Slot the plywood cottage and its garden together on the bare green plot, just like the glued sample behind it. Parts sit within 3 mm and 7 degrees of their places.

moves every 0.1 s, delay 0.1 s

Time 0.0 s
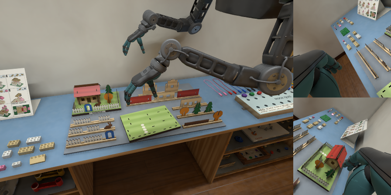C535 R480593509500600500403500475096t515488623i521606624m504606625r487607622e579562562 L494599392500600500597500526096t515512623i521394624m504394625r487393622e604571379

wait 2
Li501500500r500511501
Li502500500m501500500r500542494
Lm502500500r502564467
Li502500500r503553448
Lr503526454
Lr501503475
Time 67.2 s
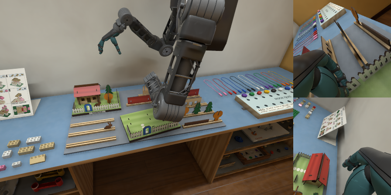C535 R444590499500600500400500510096t515488623i521606624m504606625r487607622e530594537 L531663459498600499403498475000t515460624i522445624m504447624r490460567e519597372

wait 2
Lt499498499i500503499m500502499
Lt499500500i500501500m500501500
Lt500502500i500498500m500498500
L500499500t500503500i500495500m500495500
L500491500t500508499i500491500m500491500
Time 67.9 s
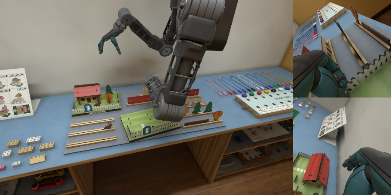C535 R444590499500600500400500510096t515488623i521606624m504606625r487607622e530594537 L531663459498600499403498475002t515462624i522445625m503447624r490460567e519597372

L499483499t500508500i501492501m501491501
L494479497500497500500i501496501m502494501
L488480495500494500500m502497501
L478483491500488500500i501500500e502496482
L470488486500484500500
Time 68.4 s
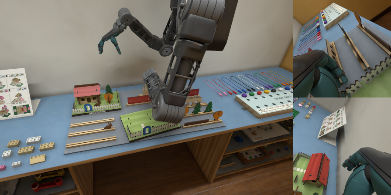C535 R444590499500600500400500510096t515488623i521606624m504606625r487607622e530594537 L529655458498600499404497471019t515470624i523436625m505437625r490460567e518596368

L465492483500482500500m501499500
L462494484501481500500
L462496484501480500500
L462498483500480500500
L462498483500481500500
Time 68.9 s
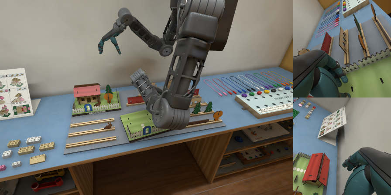C535 R444590499500600500400500510096t515488623i521606624m504606625r487607622e530594537 L510651450498600499419498441020t515471624i524436625m506435625r490460567e519592356

L462498484500481501500
L463498484500481501500
L463499484500481500500
L462500484501480500500
L462500484501480500500
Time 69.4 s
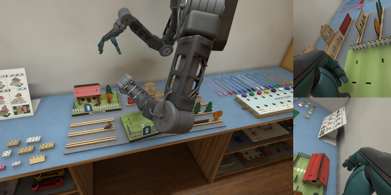C535 R444590499500600500400500510096t515488623i521606624m504606625r487607622e530594537 L488650440499600499448498414020t515471624i524436625m506435625r490460567e520587346

L463500483500481500500
L462500484500481501500
L462501484500481501500e503499497
L462502483500481500500
L463503484500481500500
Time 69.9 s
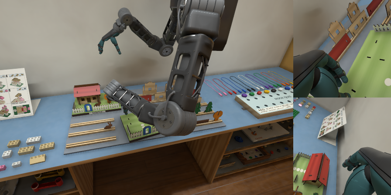C535 R444590499500600500400500510096t515488623i521606624m504606625r487607622e530594537 L468650431499600499482499402020t515471624i524436625m506435625r490460567e520586344

L462503484500480501500
L463505484500481501500
L465509484500482500500
L472513488500486500500
L481517492500490501500
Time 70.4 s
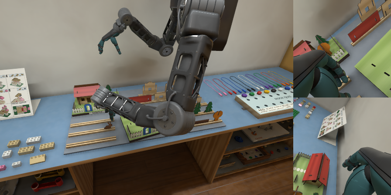C535 R444590499500600500400500510096t515488623i521606624m504606625r487607622e530594537 L449653422500600499517499401020t515471624i524436625m506435625r490460567e519586345

L491523496500495501500
L497527498
L500525501
L500519501
L500511500
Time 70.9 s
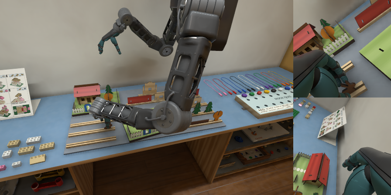C535 R444590499500600501400500510096t515488623i521606624m504606625r487607622e530594537 L445664420499600499523499403020t515471624i524436625m506435625r490460567e518588349

hold
hold
hold
Lt500493500i498503500m498504500
hold
Lt500493500i498503500m498504500
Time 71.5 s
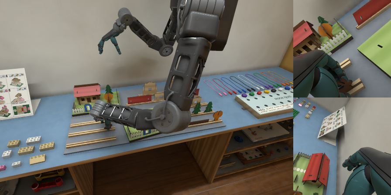C535 R444590499500600500400500510096t515488623i521606624m504606625r487607622e530594537 L445667420499600499523499403019t515470624i523436625m506436625r490460567e518589350

Lt501491499i499504500m499505499
Lt501492499i500504500m500505499
Li500505499m500505498
Li500506498m500505498
Lt500495498i499507498m500506498
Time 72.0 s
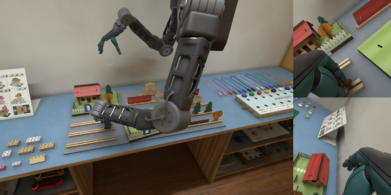C535 R444590499500600500400500510096t515488623i521606624m504606625r487607622e530594537 L445667420499600499523499403002t516459624i522442625m504443624r490460567e518589350

Lt500493497
Lt500491497i499506498m500505499
Lt500488495i499507497m500506497
Lt500486495
L500499500t500485494i500507497m501507496
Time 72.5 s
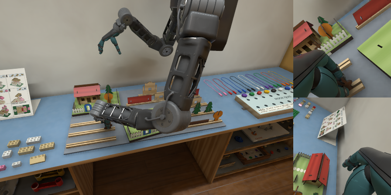C535 R444590499500600500400500510096t515488623i521606624m504606625r487607622e530594537 L445667420499600499523499403000t516460624i521445625m504445624r490460567e518589350

L500492500
L502484500
L513479500500499500500
L527479501
L541484501500499499500
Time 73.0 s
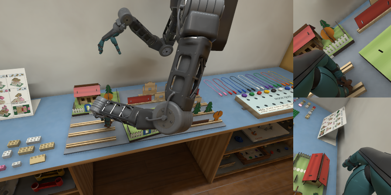C535 R444589499500600500400500510096t515488623i521606624m504606625r487607622e530594537 L447661421499600499523499403000t515459624i521445625m504445623r490460567e520588347

L549489502
L553492502500499499500e536493482
L554494502500499499500
L555496502501498499500
L554498502
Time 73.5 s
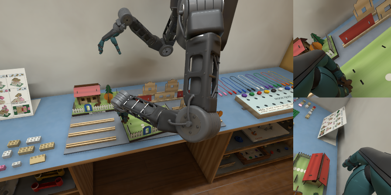C535 R444590499500600500400500510096t515488623i521606624m504606625r487607622e530594537 L473655422500600499525499403000t516459624i521445625m504445623r490460567e537584337

L554500502500499499500
L553502502
L549506502500499499500
L543511502500499499500e530493501
L528514502
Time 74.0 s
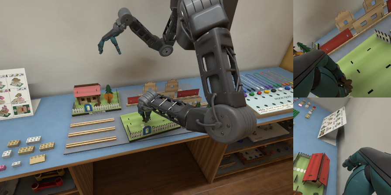C535 R444590499500600500400500510096t515488623i521606624m504606625r487607622e530594537 L503656423501600499528499404000t516459624i521445624m504445623r490460567e558576332

L513515501
L503510500
hold
hold
hold
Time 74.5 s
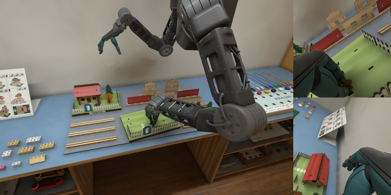C535 R444590499500600500400500510096t515488623i521606624m504606625r487607622e530594537 L509661424501600499528499404000t516459624i521445624m504445623r490460567e560577333

L500501499500498501500
L500503498500497501500
L501504499500498501500
L499503500500499501500
L499504500
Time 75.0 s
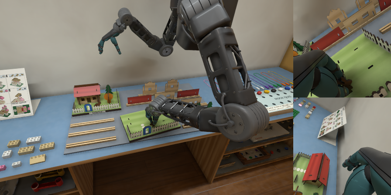C535 R444590499500600500400500510096t515488623i521606624m504606625r487607622e530594537 L509662423500600499530499405000t516459624i521445625m504445623r490460567e562577334

L500506500
L500508500
L500508500
L500505500
hold
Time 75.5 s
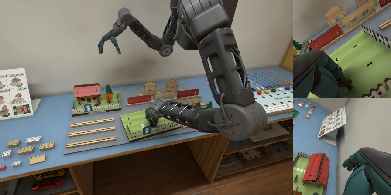C535 R444590499500600500400500510096t515488623i521606624m504606625r487607622e530594537 L508666423500600499531500405000t516459624i521445624m504446623r490460567e561578335

hold
L500502500499500500500
L500503501498500500500
Lt498496499i499505498m500506498
Lt498495499
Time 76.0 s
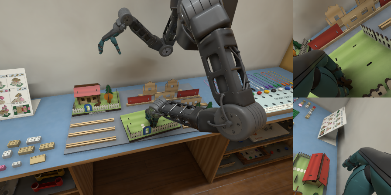C535 R444590499500600500400500510096t515488623i521606624m504606625r487607622e530594537 L508666423500600498531498405000t515460624i521445624m504446623r490460567e562578336

Li499505499
Li500504499m500506497
Lt500495499i500503500m500504498
Lt500498499i500501499m500501499
Lt500501500i500498500m500498501
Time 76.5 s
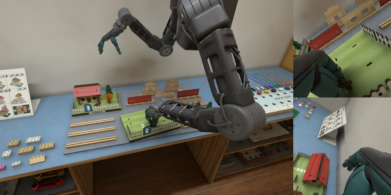C535 R444590499500600500400500510096t515488623i521606624m504606625r487607622e530594537 L508666424500600498531498405000t514462625i521446624m504448623r490460567e562579336

Lt500503500i500496500m500496501
L500500499t500505500i500494500m500495501
L500491500t500508500i501490501m500490501
L500481500i502493500m502492501
L500473500i502496501
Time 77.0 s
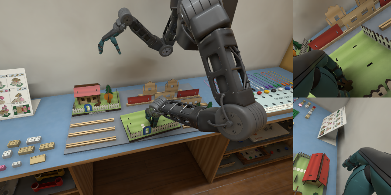C535 R444590499500600500400500510096t515488623i521606624m504606625r487607622e530594537 L508664424500600498531498405015t514468625i521438625m504439624r490460567e562578335

L498470501m502498501
L489471506i501500501
L477474511i501500500
L463476516501499500500
L455479519501498500500e476524520
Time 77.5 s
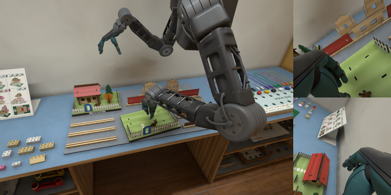C535 R444590499500600500400500510096t515488623i521606624m504606625r487607622e530594537 L502649426500600498531498405020t514471625i523436625m506436625r490460567e560577334

L452481521e472526525
L452482522501499500500
L451483522501499500500
L450485521501498500500
L450485522
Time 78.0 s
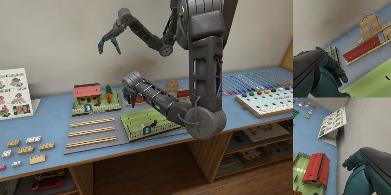C535 R444590499500600501400500510096t515488623i521606624m504606625r487607622e530594537 L473638438500600500534500406021t514471625i524436625m506436625r490460567e539591349

L451486522500499501500
L450486522500499501500e462508532
L450486521501498501500e462505533
L450486521
L450487521501498500500
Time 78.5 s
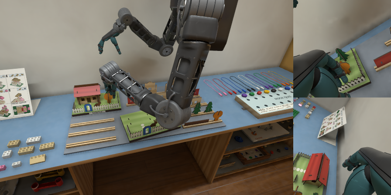C535 R444590499500600501400500510096t515488623i521606624m504606625r487607622e530594537 L449632449499600500536501407021t514471625i524436625m506436625r490460567e522595362

L450486522
L451486522501498501500
L454487521e461484524
L458488519e458478513
L467490513500499501500e464478505
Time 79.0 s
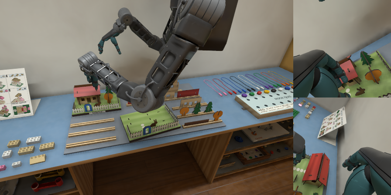C535 R444589499500600501400500510096t515488623i521606624m504606625r487607622e530594537 L423625460499600502538502408021t514471625i524436625m506436625r490460567e500590377

L478494507e478486503
L490498504e492494503
hold
hold
hold
hold
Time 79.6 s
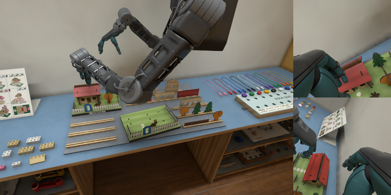C535 R444590499500600500400500510096t515488623i521606624m504606625r487607622e530594537 L415622463498600502539502408021t514471625i524436625m506436625r490460567e489583380

B499499500
B494498499
B486495496
B476491492
B465487489
B456483487
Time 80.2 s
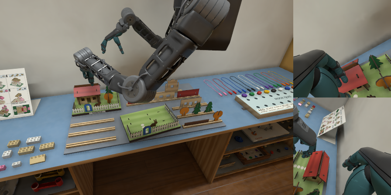C535 R452589503500600501401500511096t515488623i521606624m504606625r487607622e542594540 L422622467498600502538502407021t514471625i524436625m506436625r490460567e498584384

B450480485
B445478483
B441476482
B438474481
B438472480
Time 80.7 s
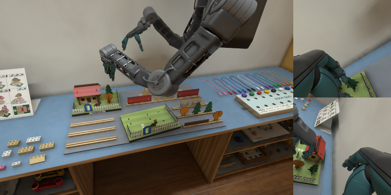C535 R481589515500600500401500516096t515488623i521606624m504606625r487607622e570594547 L450622482498600502533502405021t514471625i524436625m506436625r490460567e519584393

B439471480
B442472482
B447474483
B454476485
B461479487
